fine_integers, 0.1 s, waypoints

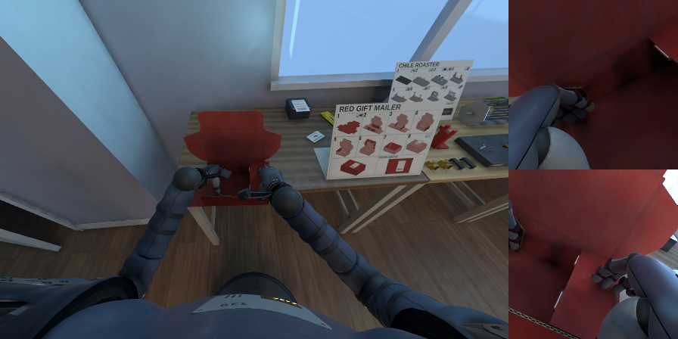R 459 13 879, 21 23 -95, 97 8 23, 86, tips 15 -4 124, 21 97 125, 5 98 125, -14 99 121, -27 97 106. L 484 171 833, 3 -21 -98, -99 -12 0, 90, tips 17 6 124, 21 -100 126, 4 -99 126, -13 -100 122, -28 -99 105. Base. Head 5 52. Camera 122 7 1404, 62 5 -79, 9 -100 0
45877,1268,87899,20674,23110,4922,8599,1486,-357,12445,2116,9732,12521,482,9753,12502,-1435,9890,12143,-2727,9684,10617,48359,17142,83276,22453,-19811,2398,8999,1711,573,12389,2097,-9955,12556,420,-9898,12556,-1262,-9978,12201,-2794,-9859,10540,0,0,0,879,9059

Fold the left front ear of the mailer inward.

45679,1138,86381,21071,23515,4381,7163,1507,-426,12444,2110,9710,12490,372,8432,12622,-1529,9813,12200,-2736,9773,10603,49029,21207,83303,22440,-19801,2388,9154,1502,680,12381,2067,-9929,12566,430,-9915,12558,-1255,-9910,12163,-2832,-10008,10511,-9,0,10,796,8923
